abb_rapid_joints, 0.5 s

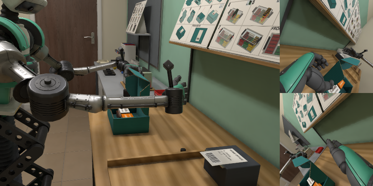R joints 65 50 -51 59 145 -69 -8, 601 -232 221, -30 91 -27, 94 33 4, 29, tips 55 104 74, 27 143 97, 4 153 102, -18 145 97, -40 123 85. L joints 45 31 -10 67 107 -80 2, 581 187 187, -34 -90 -28, -93 37 -4, 46, tips 15 -16 124, 21 -77 125, 4 -77 125, -12 -78 122, -28 -80 110. Torso joints 217. Base. Camera 313 -1041 459, 24 93 -28, 97 -24 3
T_ROB_R: MoveAbsJ [65.2,50.4,-51.3,59.3,145.1,-68.8,-8.3], vmax, fine, tool0;
T_ROB_R: g_MoveTo 29.4;
T_ROB_R: Set_thumb [55.2,103.8,74.2];
T_ROB_R: Set_index [26.9,143.2,96.7];
T_ROB_R: Set_middle [4.3,153.3,102.0];
T_ROB_R: Set_ring [-17.8,144.6,97.3];
T_ROB_R: Set_little [-39.9,123.0,84.8];
T_ROB_L: MoveAbsJ [44.9,30.8,-9.7,67.1,107.1,-79.6,2.1], vmax, fine, tool0;
T_ROB_L: g_MoveTo 45.8;
T_ROB_L: Set_thumb [15.3,-16.3,124.1];
T_ROB_L: Set_index [20.9,-77.2,125.4];
T_ROB_L: Set_middle [4.2,-76.9,125.3];
T_ROB_L: Set_ring [-12.2,-77.5,121.8];
T_ROB_L: Set_little [-27.7,-79.7,109.5];
Set_torso [216.7];
Set_base [0.0,0.0,0.0];

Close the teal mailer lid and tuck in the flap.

T_ROB_R: g_MoveTo 29.2;
T_ROB_R: Set_thumb [55.7,103.8,73.8];
T_ROB_R: Set_middle [4.5,152.7,102.2];
T_ROB_R: Set_little [-39.9,123.1,84.7];
T_ROB_L: MoveAbsJ [48.3,29.3,-10.8,62.8,106.1,-79.4,2.1], vmax, fine, tool0;
T_ROB_L: g_MoveTo 45.6;
T_ROB_L: Set_thumb [15.4,-16.3,124.1];
T_ROB_L: Set_index [21.0,-77.3,125.3];
T_ROB_L: Set_middle [3.7,-76.5,125.5];
T_ROB_L: Set_ring [-12.1,-77.6,121.8];
T_ROB_L: Set_little [-28.0,-80.0,109.3];
